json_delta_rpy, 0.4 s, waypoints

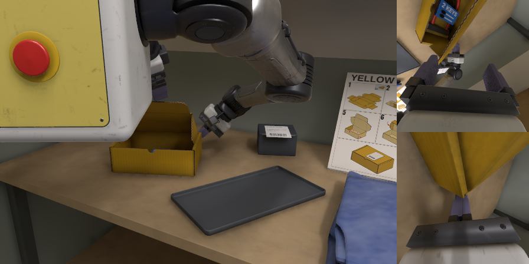R 637 -218 57, 8 70 -71, 9 70 70, 0. L 448 -105 271, 63 -8 -77, 74 36 57, 94. Base. Camera -416 -222 417, 95 1 -31, 0 -100 -1

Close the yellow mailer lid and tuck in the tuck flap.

{"right": {"position": {"x": -4.3, "y": 4.3, "z": -2.0}, "rotation": {"roll": 0.0, "pitch": 0.0, "yaw": -0.1}}, "left": {"position": {"x": 1.5, "y": -7.5, "z": -5.1}, "rotation": {"roll": 0.9, "pitch": -1.2, "yaw": -0.7}}, "base": {"forward": 0.1, "left": 0.0, "turn_left": 0.0}}
